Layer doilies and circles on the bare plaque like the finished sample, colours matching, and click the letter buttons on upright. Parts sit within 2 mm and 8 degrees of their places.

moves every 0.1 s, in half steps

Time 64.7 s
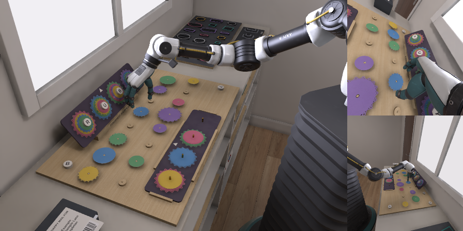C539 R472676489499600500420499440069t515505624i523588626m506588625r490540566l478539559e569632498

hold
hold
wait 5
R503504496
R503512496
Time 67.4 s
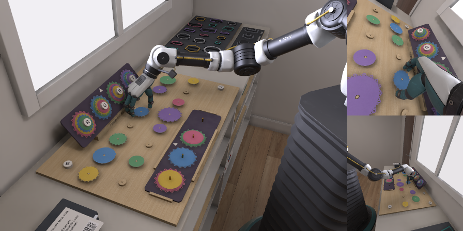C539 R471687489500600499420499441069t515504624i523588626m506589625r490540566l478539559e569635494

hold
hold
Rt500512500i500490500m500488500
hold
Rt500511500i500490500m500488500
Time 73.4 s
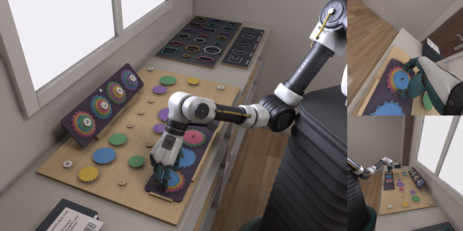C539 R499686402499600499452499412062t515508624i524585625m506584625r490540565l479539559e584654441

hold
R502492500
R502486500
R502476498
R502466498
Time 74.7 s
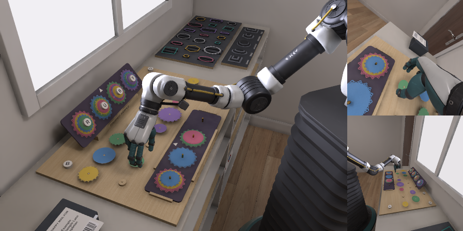C539 R478678417500600499452499412061t515509624i524585625m506584626r490540566l479539560e565642451

R462518529
R484526512
R498532502
R504530499500500500500
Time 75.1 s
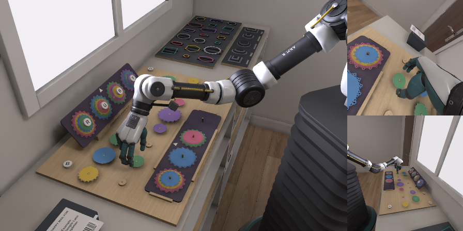C539 R472683421499600499452499412061t515509624i524585625m506584626r490540566l479539560e561638452

R504520499
R502510498
R502504498
hold
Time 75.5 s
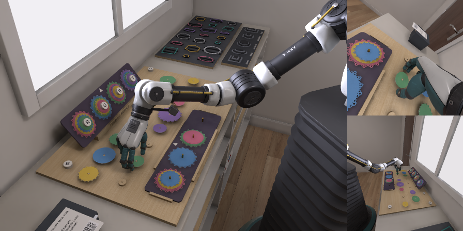C539 R472687421500600499452499412061t515509624i524585625m506584626r490540566l479539560e561638452

hold
hold
Rt500512500i500488500m500488500
R502496500
Rt500512500i500488500m500488500
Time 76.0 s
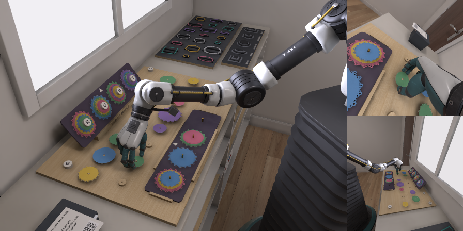C539 R472687421499600499452499412042t515518625i524575625m506575626r490540566l479539560e561638452

Rt500502500i500495500m500499500
Rt500499500i500501500m500499499
Rt500505499i500498500m500496499r500500499l500500499
Rt500509498i499495499m500493498r500500497l501500497
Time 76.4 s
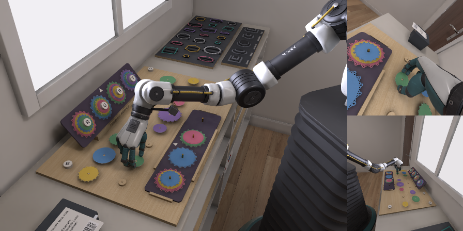C539 R472687421499600499452499412037t515520624i524572625m506572625r490540565l479539559e561638452

Rt500508499i499495499m500494499
Rt500507499i500496499m500495499r500500497l501500497
Rt500507499m500494499r500500497l500500497
R504498501r500500497
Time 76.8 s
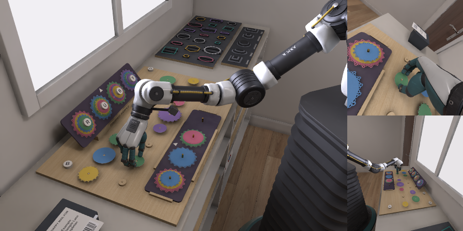C539 R472687421499600499452499412032t515523624i524569625m506571625r490540561l479539555e561638452

Rr500500497l500501498
R504494501r500500497l501501498
R504490499
R504480499r500501498l500501498
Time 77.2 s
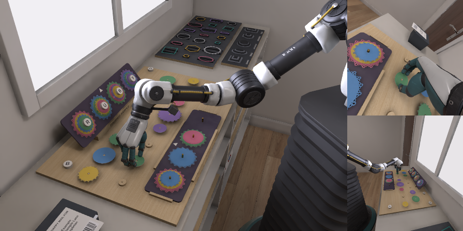C539 R472686421499600499452499412032t515523624i524569625m506571626r491540558l479540553e561638452

R504470499
R513458492
R533448479r499501499l500501499
R556450460
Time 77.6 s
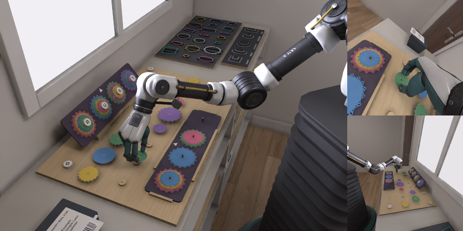C539 R476678419499600499452499412032t515523624i524569625m506571626r490541557l479541551e563640452

R576462446
R590480436r500502499
R592494434
R583504439
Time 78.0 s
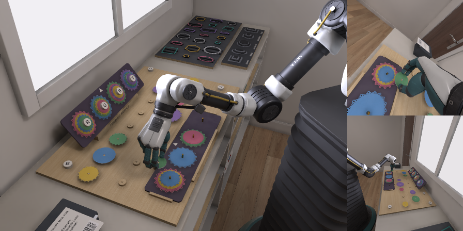C539 R492675407499600499452498412032t515523624i524569625m506571626r490543556l478542551e574649446

R568508451
R545508470
R522504487
hold
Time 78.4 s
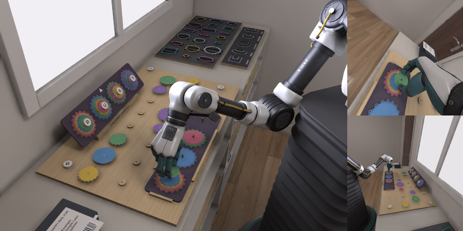C539 R500677402499600499452499412032t515523624i524569625m506571626r490543556l478542551e583653440

hold
hold
hold
R501504496500500502500
R501512496501500504500
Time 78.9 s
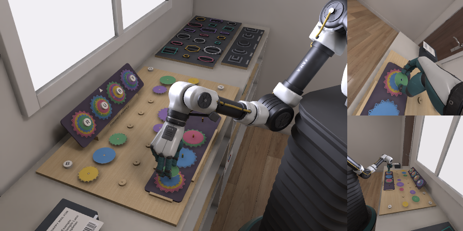C539 R499677402499600499452499412032t515523624i524569625m506571626r490543556l478542551e583653440

R501518496501500504500
R503516496501500504500
R503516496
R502516498
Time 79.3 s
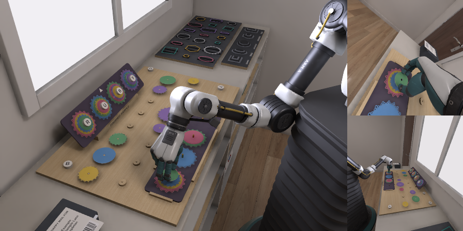C539 R499681402497600500452498412032t515523624i524569625m506571626r490543556l478542551e584654440

R502516500
R502514500
hold
R502500498
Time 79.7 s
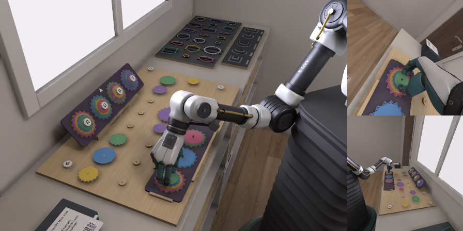C539 R499684402497600500452498412032t515523624i524568625m506571626r490543556l478542551e585655440

hold
hold
Rt500505499i499500500m500497498r500500501l500500501
Rt500496500i500508501m500505500r500499502l501499503
Rt500486501i500517501m500515500r500498505l501498507
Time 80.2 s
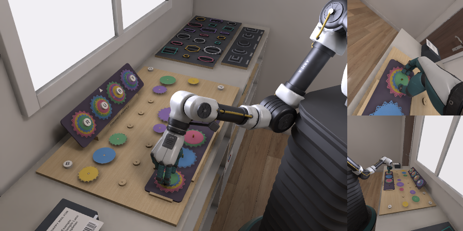C539 R499685402497600500452498412033t515523624i523570625m506572625r490543557l478541552e585655440

Rt500482500i500518500m500517500r500498508l500498505
Rt500486500i500512500
Rr500499505l500500502
Rt500498500r500500502
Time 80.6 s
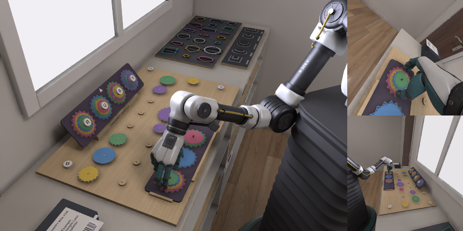C539 R499685402497600500452498412069t515505624i524589626m506588625r490540566l478540558e585655440

hold
R502494498l500500501
R502488498
R502476498
R502464500
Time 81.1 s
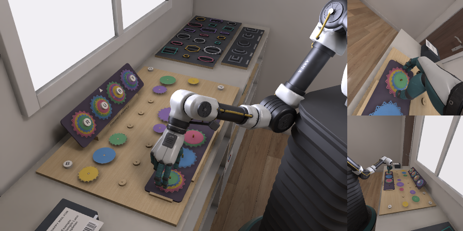C539 R499683402496600500452498412069t515505624i524589626m506589625r490540566l478539559e585654440

R502460514500506500500
R500462542500516500500
R497470578500528500500
R493478608500540498500
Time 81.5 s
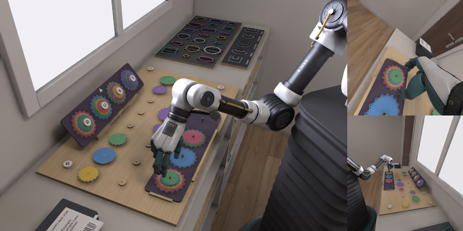C539 R499676409496600500445498417069t515505624i524589626m506589625r490540566l478540559e584655445

R492484626500548498500
R491488632500550498500
R492490628500548500500
R492490628500548500500
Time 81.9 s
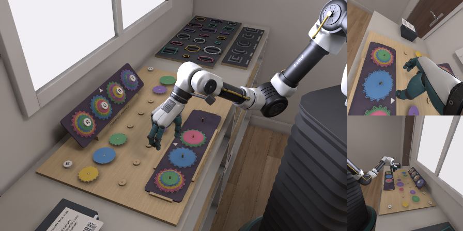C539 R497674431498600500424498435069t515505624i524589626m506589625r490540566l478539559e587657466

R492492628500548500500
R492494630500550500500
R492498630500550500500
R492498630500550500500
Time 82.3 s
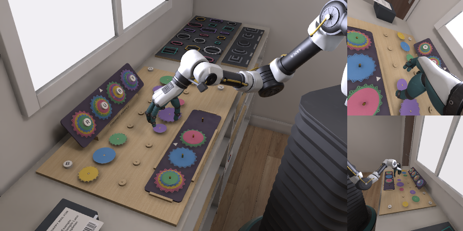C539 R495674459498600501406498467069t515505624i524589626m506589625r490540566l478539559e590652490

R492500630500550498500
R492502628500550498500
R492504630500550500500
R490506630500550500500
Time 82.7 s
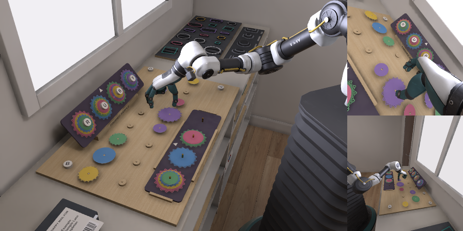C539 R493675484499600501400499500069t515505624i524589626m506589625r490540566l478539559e593640510

R490506628500548500500
R490508630500550500500
R492512630502550500500
R492514630500550500500
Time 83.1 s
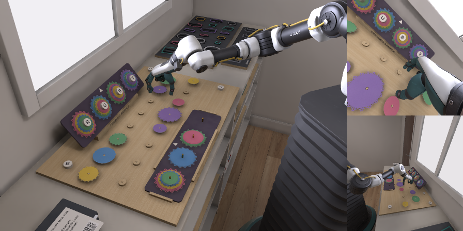C539 R491677509499600501405499532069t515505624i524589626m506589625r490540566l478539559e594629520

R492514616500544500500
R493512594500536500500
R498518558502524500500
R500526526
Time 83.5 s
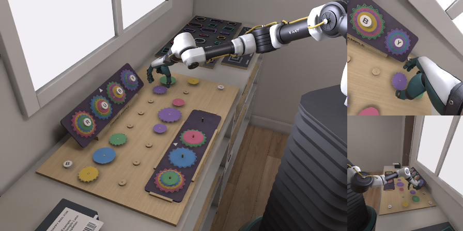C539 R489679527499600500415499553069t515505624i524589626m506589625r490540566l478540559e592627521

R501532504
R501528496
R503520496
R502512498
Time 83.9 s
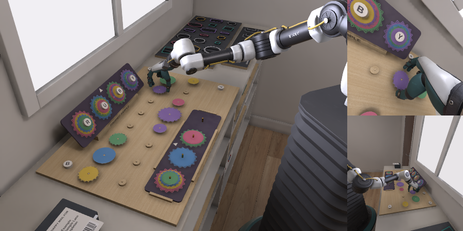C539 R489686529499600501417499555069t515505624i524589626m506589625r490540566l478540559e592632517

hold
hold
hold
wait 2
Rt500512500i500489500m500488500
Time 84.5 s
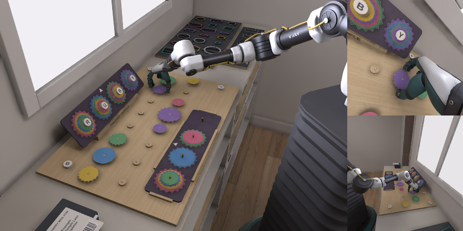C539 R489687529499600501416499555069t515505624i524589626m506589625r490540566l478540559e592632516

R500498498
Rt500511500i500489500m500488500
Rt500501500i500502500m500501500
Rt501507499i500498499m500497499r500500498l501500499
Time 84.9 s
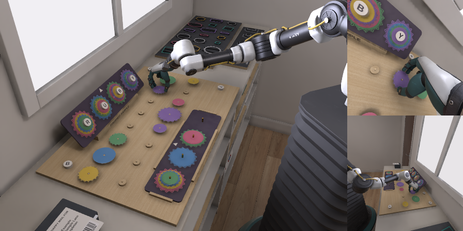C539 R489686529499600501416499555049t515515624i524580626m506579625r490540566l478540559e592632516

Rt501509499i499496499m500495499r500500497l501500497
Rt501510499m500494499
R502500498i500496500r500500497l501500498
Rr500500497l500500498
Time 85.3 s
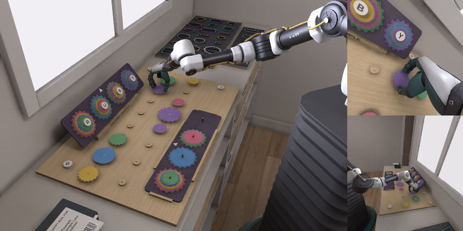C539 R489686529499600501416499555045t515517624i523576625m506578625r490540563l479540556e592632516

R502498498m500494499l500500498
R502496498r500500497l500500498
R502492498
R502482498r500501497l500501498
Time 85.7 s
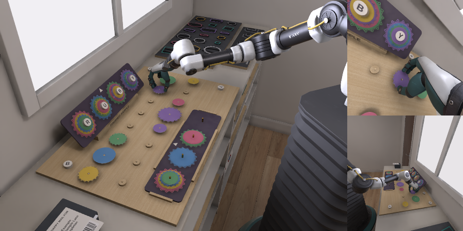C539 R489686529499600501416499555044t515517624i524575625m506578626r491540559l479540554e592632517

R500470498
R506458485500496500500
R518448460500490500500r499501498l500501499
R530446430500482500500
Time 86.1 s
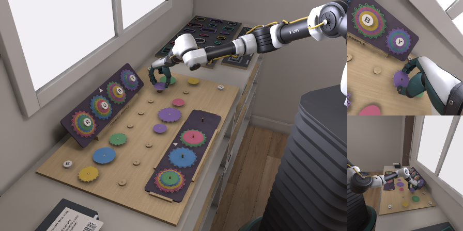C539 R491678525499600501414498551044t515517624i524575625m506578626r490542557l478541552e593627521

R540454405500476500500
R546468389500472500500
R547478381498470500500
R547486381498470500500
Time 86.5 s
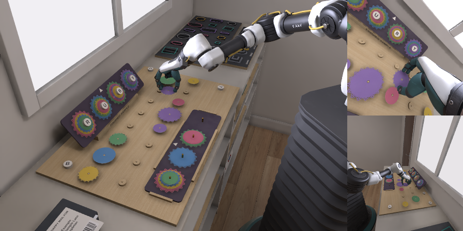C539 R499673504498600501406498535044t515517624i524575625m506578626r490542556l478541551e597617528

R545492383498470498500
R547496381498470498500
R545498381498470500500
R545502383500472500500
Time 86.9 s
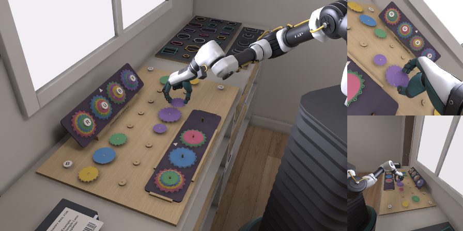C539 R507672485499600500402499518044t515517624i524575625m506578626r490542556l478541551e602631521

R545506383500472500500
R545510381500470500500
R545512381500470500500
R542516393500474500500
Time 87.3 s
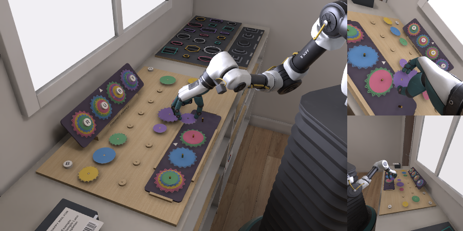C539 R517675460499600500400499497044t515517624i524575625m506578626r490542556l478541551e609655495

R535516412498478500500
R522514445500486500500
R510506473500492498500
hold
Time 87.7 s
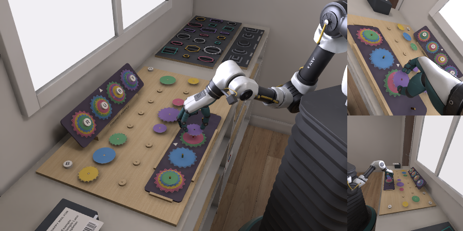C539 R520677451499600500401499488044t515517624i524575625m506578626r490542556l478541551e614662477

hold
hold
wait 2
R500498498
R500500498
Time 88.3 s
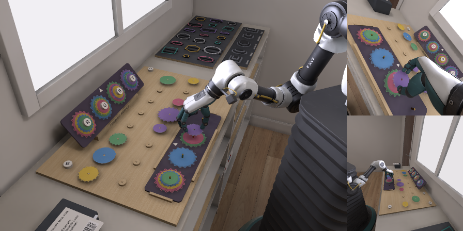C539 R520677451499600500401499488044t515517624i524575625m506578626r490542556l478541551e613662477

hold
hold
hold
R500506498500502502500
R500512498500504502500
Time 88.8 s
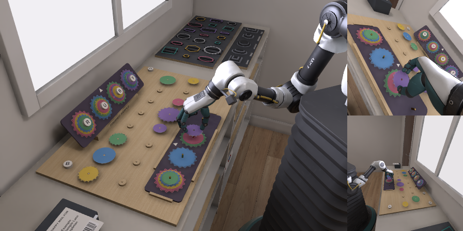C539 R520678451499600500401499489044t515517624i524575625m506578626r490542556l478541551e614662477

R500518498500506500500
R500514498
R500516498
R500516498
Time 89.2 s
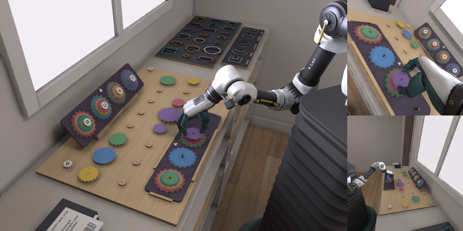C539 R520682451499600500400499491044t515517624i524575625m506578626r490542556l478541551e616663475

R500516498
R500514498
R500512498
R500508498
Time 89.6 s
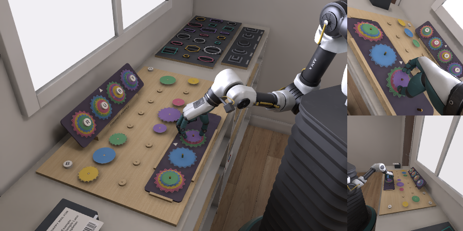C539 R520685451499600500400499491044t515517624i524575625m506578626r490542556l478541551e617663475

R500504498
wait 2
Rt500506499i500501500m500496499r500501500
Rt500496501i500508501m500505500r500500503l500500501
Rt500485501i500517501m500514500r500498508l501498505
